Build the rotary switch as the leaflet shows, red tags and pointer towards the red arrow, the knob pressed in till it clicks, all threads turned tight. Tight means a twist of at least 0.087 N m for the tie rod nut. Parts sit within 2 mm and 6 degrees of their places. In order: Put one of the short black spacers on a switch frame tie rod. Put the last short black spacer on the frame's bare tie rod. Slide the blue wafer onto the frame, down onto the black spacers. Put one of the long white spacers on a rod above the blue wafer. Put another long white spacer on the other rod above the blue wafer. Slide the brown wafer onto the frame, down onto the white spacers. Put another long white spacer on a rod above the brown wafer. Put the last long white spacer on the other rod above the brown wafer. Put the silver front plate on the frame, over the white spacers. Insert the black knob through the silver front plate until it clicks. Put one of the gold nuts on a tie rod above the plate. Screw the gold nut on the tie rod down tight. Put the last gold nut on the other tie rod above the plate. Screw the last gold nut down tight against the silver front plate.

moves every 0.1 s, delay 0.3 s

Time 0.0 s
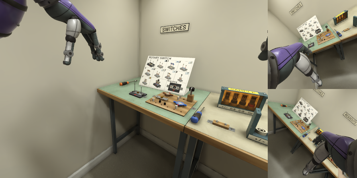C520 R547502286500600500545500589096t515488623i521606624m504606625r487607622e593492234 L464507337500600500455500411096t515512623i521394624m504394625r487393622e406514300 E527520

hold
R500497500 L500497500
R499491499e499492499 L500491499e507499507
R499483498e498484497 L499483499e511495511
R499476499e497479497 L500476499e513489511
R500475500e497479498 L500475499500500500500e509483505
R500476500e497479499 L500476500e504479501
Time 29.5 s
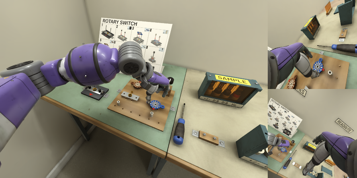C542 R547493295500600500541500591096t515488623i521606624m504606625r487607622e592486243 L523587333502600501411502454038t515490625i515417625m506456574r490460566e426550316 E525542

hold
L500504500
L500509501
L500513501
L500513500
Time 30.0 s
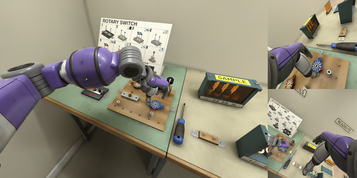C542 R547493295500600500541500591096t515488623i521606624m504606625r487607622e592486243 L523589333502600501411502454038t515490625i515417625m506456574r490460566e426552315 E525542

L500511500
L499508500
L500506500
L500504500
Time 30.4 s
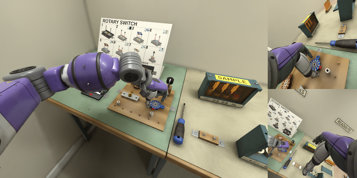C542 R547493295500600500541500591096t515488623i521606624m504606625r487607622e592486243 L523594333502600501411502455038t515490625i515417625m506456574r490460566e426554315 E525542

hold
L500502500
hold
hold
L500500500t500493500i500506500
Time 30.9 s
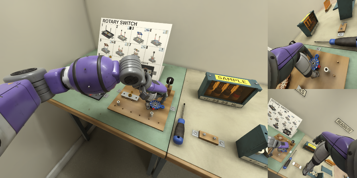C542 R547493295500600500541500591096t515488623i521606624m504606625r487607622e592486243 L523596333502600501411502454038t515490625i515417625m506456574r490460566e426555314 E525542

L500499500
L500498500500500500500
Lt500496500i500505500
Lt500497500
Lt500499500i500501500
Lt500495499i500505499m500500499r500500499
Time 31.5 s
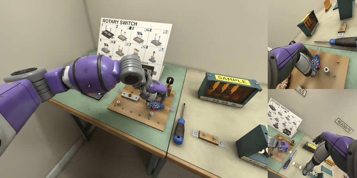C542 R547493295500600500541500591096t515488623i521606624m504606625r487607622e592486243 L523595333501600501411502454029t515484625i515423625m506456574r490460566e426555314 E525542

Lt500490498i501509499m500500497r500500497
Lt500489498i501510499
L500499500t500488498i501511498m500500497r500500497
L499492500i501512498m500500497r500500497
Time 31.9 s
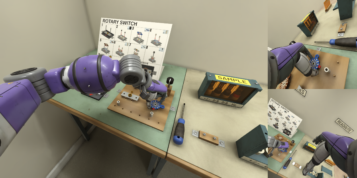C542 R547493295500600500541500591096t515488623i521606624m504606625r487607622e592486243 L523595333501600501411502454027t515483625i515425625m506456573r490460565e426555314 E525542

L495483502m500500497
L481476507m500500497r500500497e484483498
L465474512e469479492
L448477518m500500497r500499497e457478483
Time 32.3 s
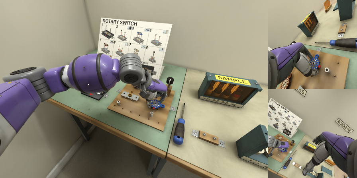C542 R547493295500600500541500591096t515488623i521606624m504606625r487607622e592486243 L523594333501600501411502454026t515482624i515425625m507456570r490459562e426554315 E525542

L439483521
L433486523
L434487523m500499497r500499498
L436487523
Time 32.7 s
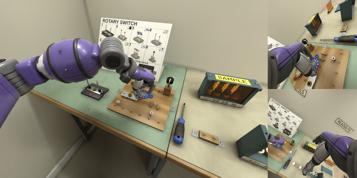C542 R547493295500600500541500591096t515488623i521606624m504606625r487607622e592486243 L510584337501600501411502454026t515482624i515426625m507456567r490459559e415547311 E525542

L436487522
L434487522
L437488521
L447492519
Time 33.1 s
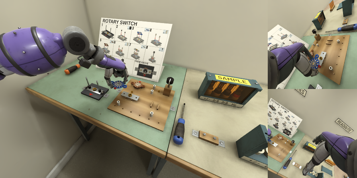C542 R547493295500600500541500591096t515488623i521606624m504606625r487607622e592486243 L479578348502600501411502454026t515482624i515426625m507455563r490458556e397539298 E525542

L458499515
L475507509
L488511504
L497509501
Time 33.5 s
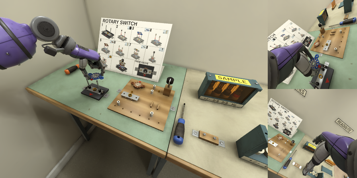C542 R547493295500600500541500591096t515488623i521606624m504606625r487607622e592486243 L457573355502600501411502454026t515482624i515426625m507455563r490458556e388534288 E525542

hold
hold
hold
L500501500499501500500
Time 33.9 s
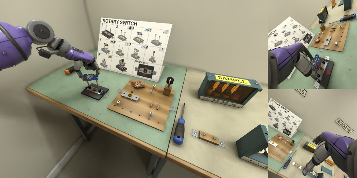C542 R547493295500600500541500591096t515488623i521606624m504606625r487607622e592486243 L449577358502600501411502454026t515482624i515426625m507455563r490458556e387533286 E525542

L501502500499503499500
L501502500499503499500
hold
L500502500
L500503500
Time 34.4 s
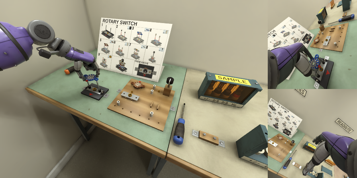C542 R547493295500600500541500591096t515488623i521606624m504606625r487607622e592486243 L450577357502600500410502457026t515482624i515426625m507455563r490458556e387533287 E525542

L500503500
L500502500
L500502500
L500502499
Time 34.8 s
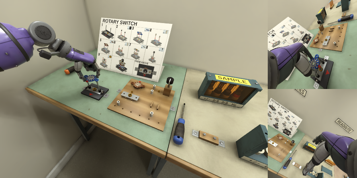C542 R547493295500600500541500591096t515488623i521606624m504606625r487607622e592486243 L450578357502600499410502457026t515482624i515426625m507455563r490458556e388534287 E525542

hold
L500502499
L500502500
hold
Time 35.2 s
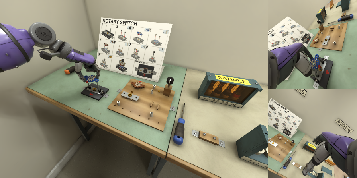C542 R547493295500600500541500591096t515488623i521606624m504606625r487607622e592486243 L450579357502600499410502457026t515482624i515426625m507455563r490458556e388534287 E525542

hold
hold
L500508500t500491499i501510499r500499500
L500518500t500492499i501508499
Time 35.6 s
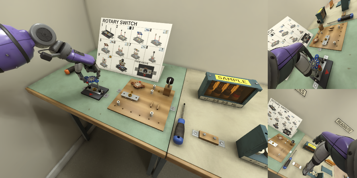C542 R547493295500600500541500591096t515488623i521606624m504606625r487607622e592486243 L450579357502600499410502457026t515482624i515426625m507455563r490458556e388534287 E525542

L500526500t500493499i501507499m500500501
L500528500t500494499i501506499r500500501
L500523500m500500502r500501502
L500516500t500495499i501505499m500500502
L500507500t500495500m500501502r500501502
